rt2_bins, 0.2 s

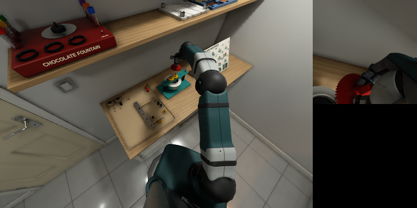R 725 367 224, -1 0 -100, 89 46 0, 16, tips 15 32 124, 24 63 125, 7 63 124. Base. Head 26 58. Camera 2 202 782, 48 23 -85, 43 -90 0

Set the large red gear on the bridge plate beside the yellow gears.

0 142 106 118 127 128 119 253 128 128 128 128 128 128 128 128 128 128 128 128 128 128
